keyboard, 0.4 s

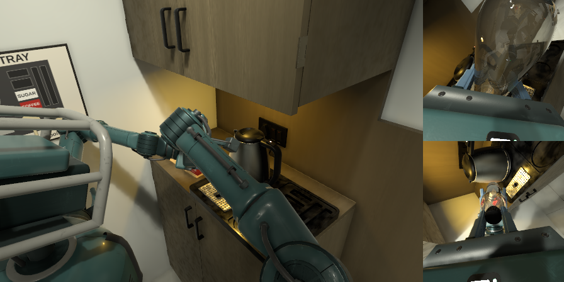R -34 343 571, 14 65 74, -2 75 -66, 32. L 0 429 666, 96 27 2, -20 76 -62, 66. Base. Camera 629, -2 49 87, 100 5 0

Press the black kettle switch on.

R> i3 e15 j18 x12 L> x5
